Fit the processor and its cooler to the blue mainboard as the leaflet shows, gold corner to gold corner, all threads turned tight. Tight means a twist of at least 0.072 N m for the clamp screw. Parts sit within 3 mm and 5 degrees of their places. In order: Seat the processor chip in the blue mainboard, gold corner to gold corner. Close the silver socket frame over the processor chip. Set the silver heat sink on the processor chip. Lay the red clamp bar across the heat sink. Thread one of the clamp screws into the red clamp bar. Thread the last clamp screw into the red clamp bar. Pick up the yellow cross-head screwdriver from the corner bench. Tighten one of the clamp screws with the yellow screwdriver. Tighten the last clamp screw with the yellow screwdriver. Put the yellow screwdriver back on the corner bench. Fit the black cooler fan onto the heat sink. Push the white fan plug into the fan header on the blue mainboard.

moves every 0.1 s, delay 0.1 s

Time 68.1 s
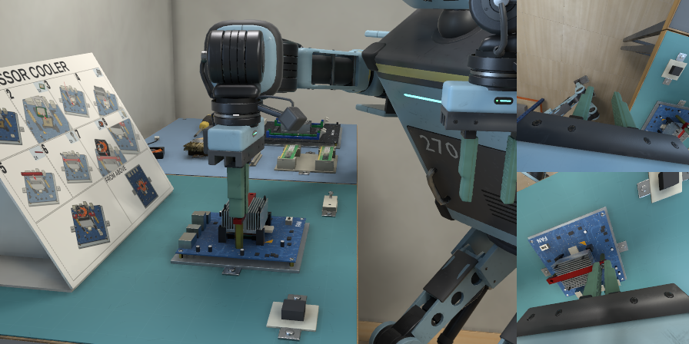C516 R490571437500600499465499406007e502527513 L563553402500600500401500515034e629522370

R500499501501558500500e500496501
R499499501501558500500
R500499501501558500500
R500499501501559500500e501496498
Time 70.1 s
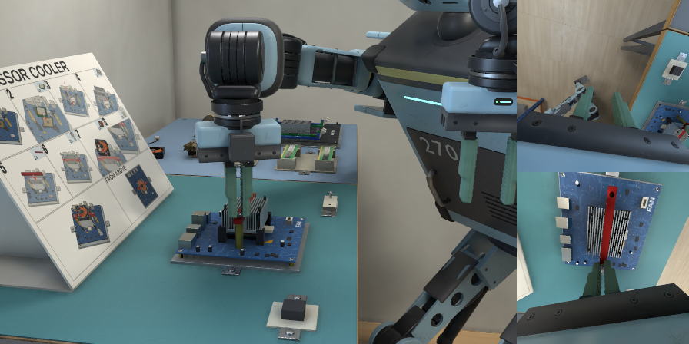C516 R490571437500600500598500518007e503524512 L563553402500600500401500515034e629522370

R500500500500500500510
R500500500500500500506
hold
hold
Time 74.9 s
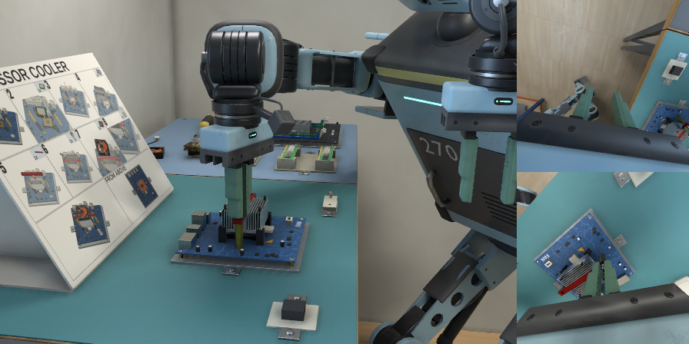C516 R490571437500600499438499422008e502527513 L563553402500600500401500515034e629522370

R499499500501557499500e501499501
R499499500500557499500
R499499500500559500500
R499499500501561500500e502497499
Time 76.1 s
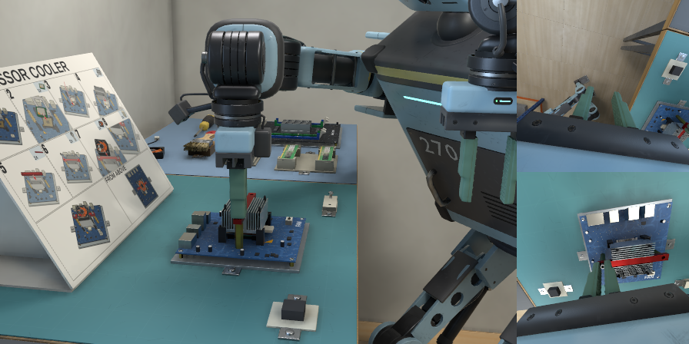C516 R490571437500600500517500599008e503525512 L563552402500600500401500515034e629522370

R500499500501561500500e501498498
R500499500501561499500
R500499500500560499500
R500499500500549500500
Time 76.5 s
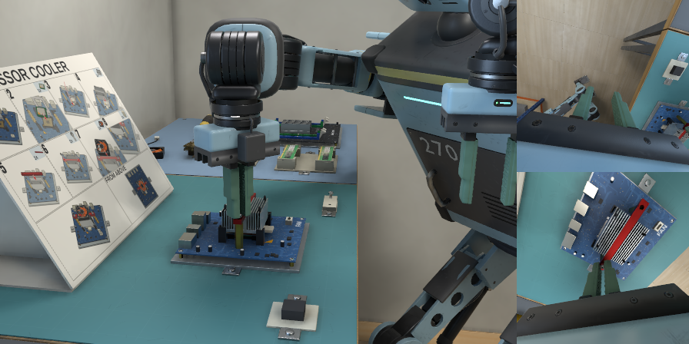C516 R490571437501600501587499548008e503525512 L563553402500600500401500515034e629522370

R500499500500526500500
hold
hold
hold
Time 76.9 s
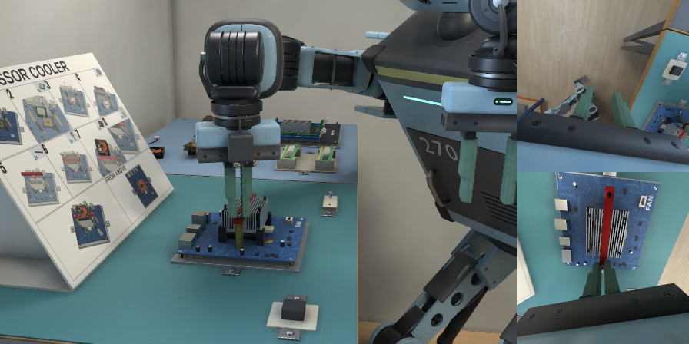C516 R490571437501600500599499517008e503525512 L563553402500600500401500515034e629522370

hold
hold
R500498500
hold
hold
R500498500500500500510
R500498500500500500505
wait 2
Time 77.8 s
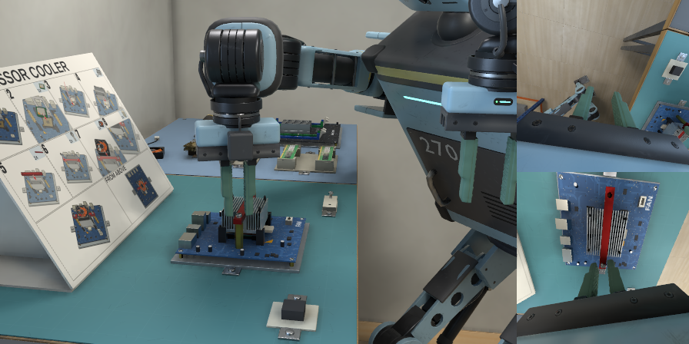C516 R490571437501600500599499517012e503525512 L563553402500600500401500515034e629522370

R500500500500489500500e501496500
R500500500500466501500
R500500500499447501500
R501501500500440500500
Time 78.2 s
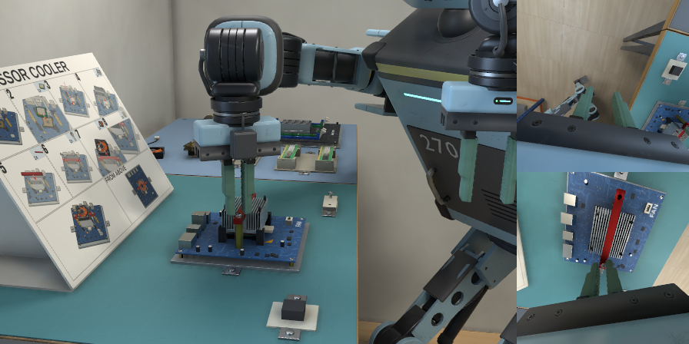C516 R490570437500600501592500538013e504524512 L563553402500600500401500515034e629521370

R499499500500440500500e501499500
R500500500499440500500
R500500501499440501500
R500499500499440501500
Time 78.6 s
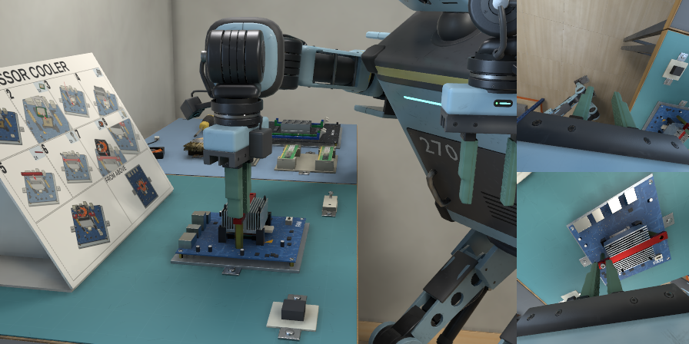C516 R490571437500600501529499596013e503525512 L563553402500600500401500515034e629522370

R500500500500440501500e500499500
R500500500500440500500
R500500500500440500500
R500500500499439500500e499501502
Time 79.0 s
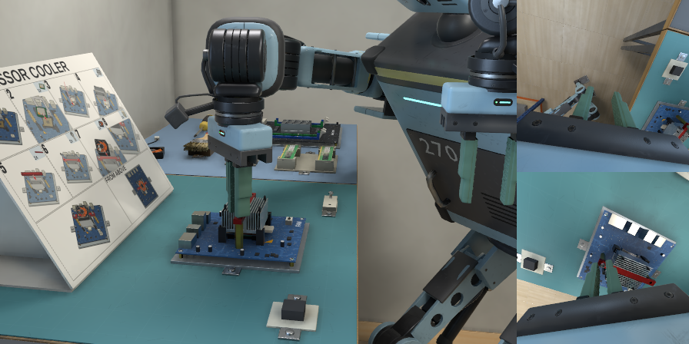C516 R490571437499600500444499583013e503525512 L563553402500600500401500515034e629523370

R500500499499440500500
R500500500499440501500
R501501500500440501500e500500501
R500500500500441501500
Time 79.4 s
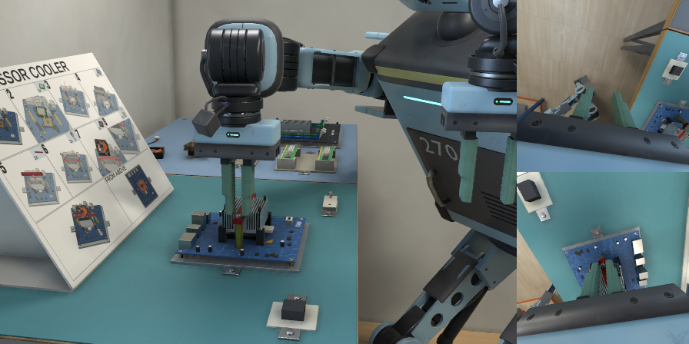C516 R490571437500600499400500509013e503526513 L563553402500600500401500515034e629522370

R500499500499442501500
R500500500499442500500
R499500500500443500500e501500500
R500500499500443501500
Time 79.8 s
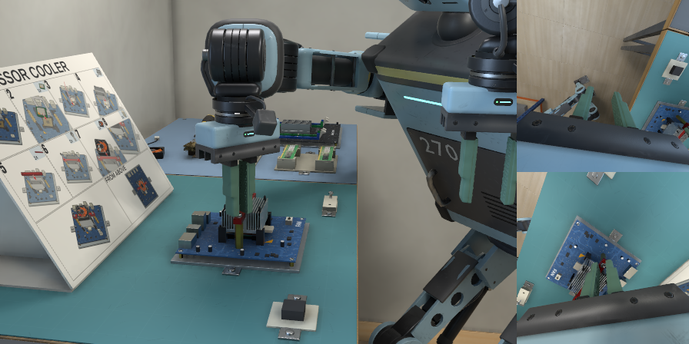C516 R490571437500600499429499429013e502527513 L563553402500600500401500515034e629522370

R501500499499443501500
R501499500499443500500e500500502
R500500501499443500500
R499500500499442501500
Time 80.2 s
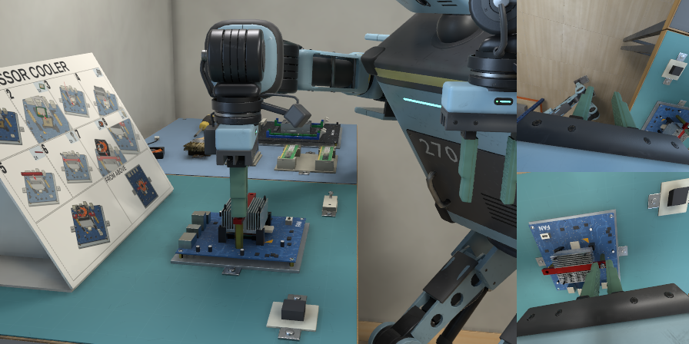C516 R491571437501600499506499400013e503527512 L563553402500600500401500515034e629523370

R500501500500442501500e501500500
R500501500500443501500
R500500500499445500487
R500500500499462500500e500498499
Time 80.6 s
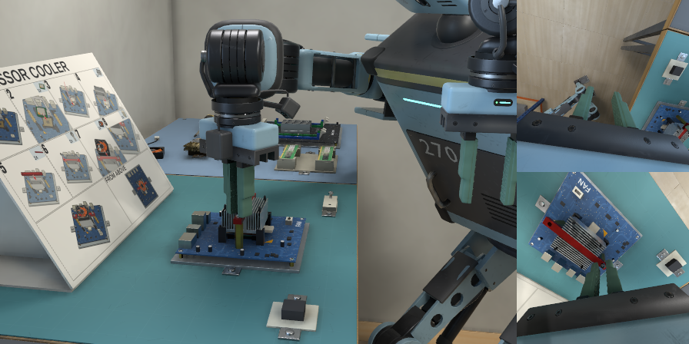C516 R491571437500600500579500438013e503527512 L563553402500600500401500515034e628523370

R500500500500484500500
hold
hold
hold
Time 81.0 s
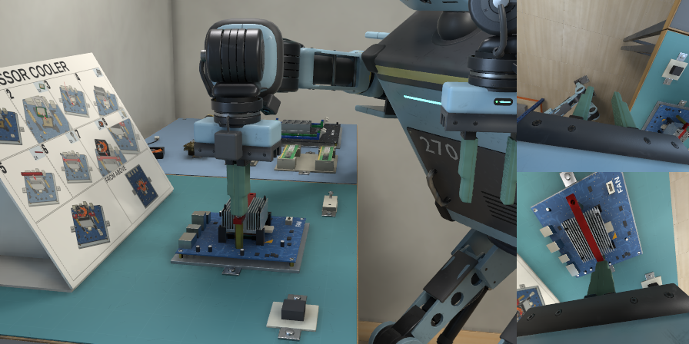C516 R491571437501600500595499469000e503526512 L563553402500600500401500515034e629522370

R500501500500500500514
hold
hold
hold
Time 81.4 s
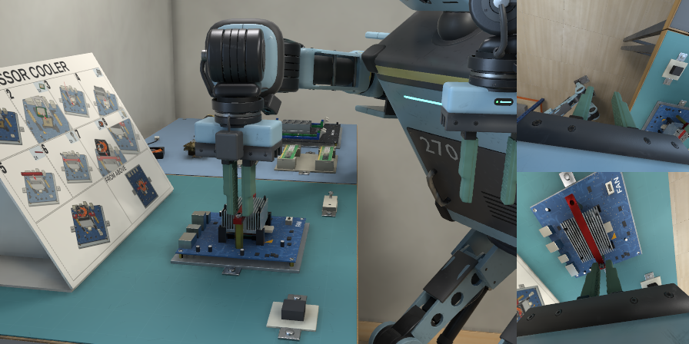C516 R491571437501600500595499469014e503526512 L563553402500600500401500515034e629522370

hold
R500500500
R500501500
hold
hold
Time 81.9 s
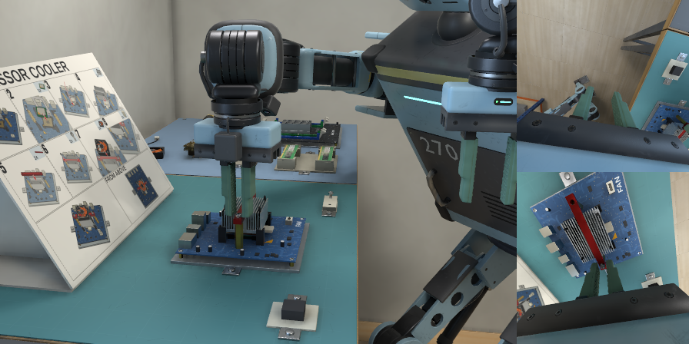C516 R491571437501600500595499469014e503527512 L563553402500600500401500515034e629522370

R500500500500500500486
hold
hold
hold
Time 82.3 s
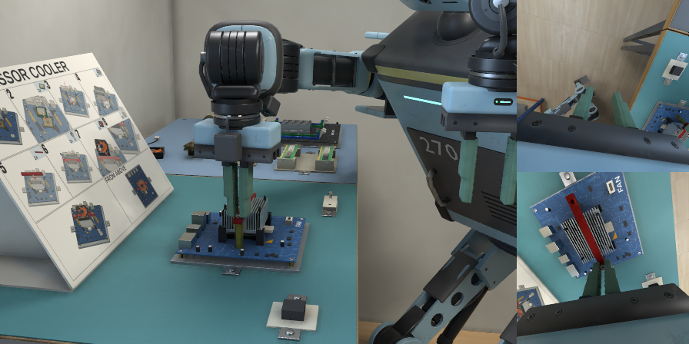C516 R490571437501600500595500469007e503527512 L563553402500600500401500515034e629522370

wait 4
R500501500
hold
hold
R500501500500524500500
R500501500500547500500
R500501500500556499500
R500501500501557499500e500498502
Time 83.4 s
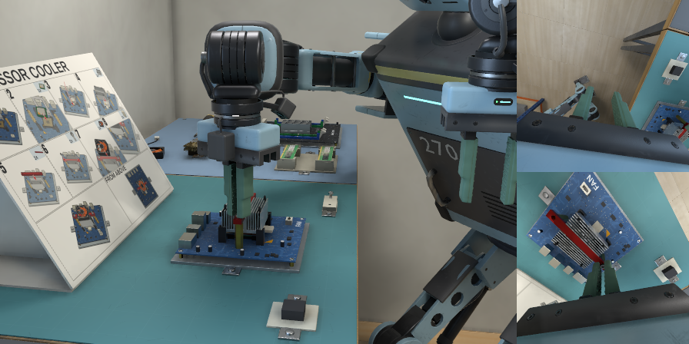C516 R491571437500600500573500431007e503527512 L563553402500600500401500515034e629522370

R500501500501558499500
R500501500501558500500
R500501500501558500500
R500501500501557499500e500499502
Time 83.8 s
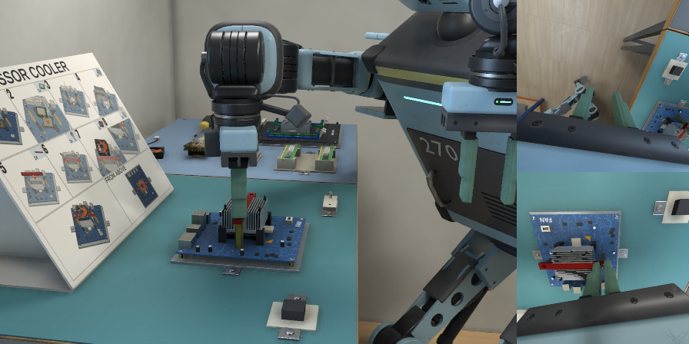C516 R491571437500600499496499400007e502527513 L563553402500600500401500515034e629522370

R500501500501557499500
R500501500501558499500
R500501500501558500500e501498499
R500501500501557500500
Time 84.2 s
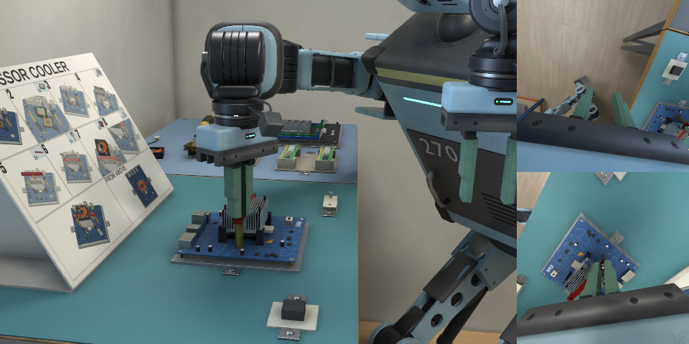C516 R490571437500600499422499437007e502527513 L563553402500600500401500515034e629523370

R500501500501558499500
R500501501500559499500e499499499
R500500501500560499500
R500500501501559499500
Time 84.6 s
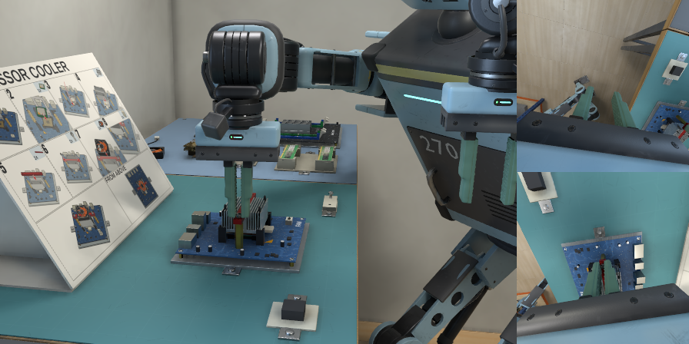C516 R490571437499600499402499518007e503526513 L563553402500600500401500515034e629522370

R500500501501560499500e501497498
R500500501501560499500
R500500501501561500500
R500500501501561500500
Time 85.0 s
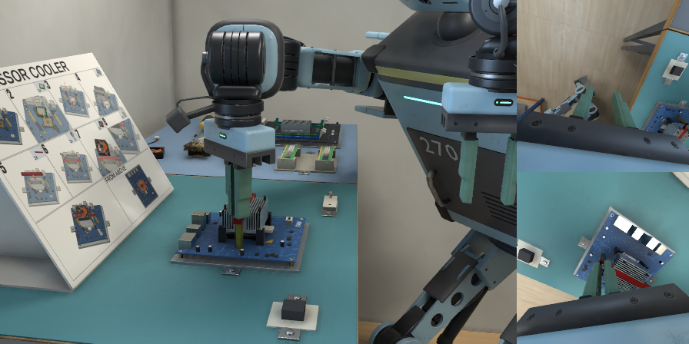C516 R490571437499600500452500588007e503526512 L563553402500600500401500515034e629522370

R500500501501560499500e501497500
R501500500501560499500
R501500500501560500500
R501500500501560500500
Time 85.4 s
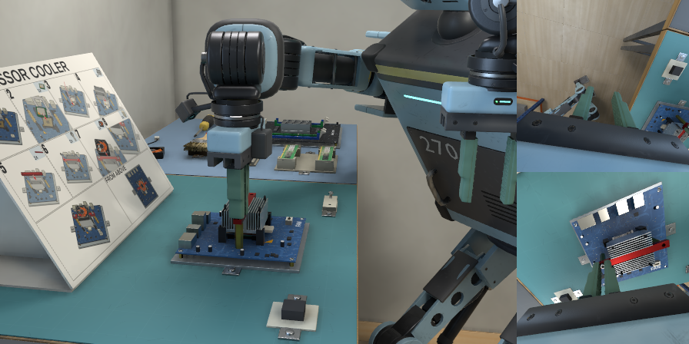C516 R490571437500600501538499593007e503525512 L563553402500600500401500515034e629522370

R501500500500560499500e499498501
R501500500500560499500
R501500500500549499500
R500500500500526499500
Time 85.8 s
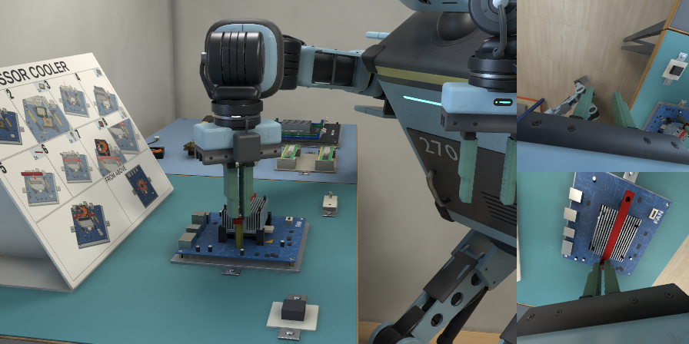C516 R490572437500600500595500530007e503525512 L563553402500600500401500515034e629522370

hold
R500500500500501500500
hold
hold
R500500500500500500510
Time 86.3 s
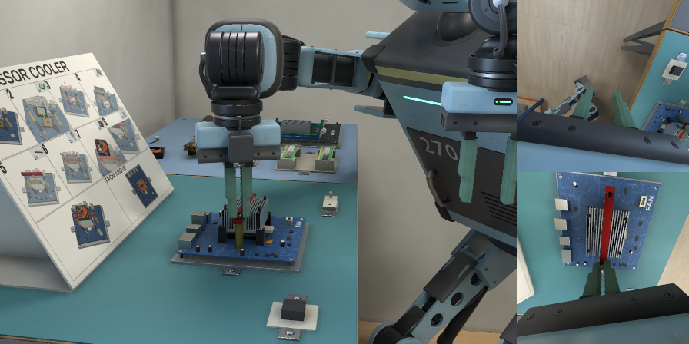C516 R490572437501600500599499517007e503525512 L563553402500600500401500515034e629522370

R500500500500500500506
hold
hold
R500500500500489500500
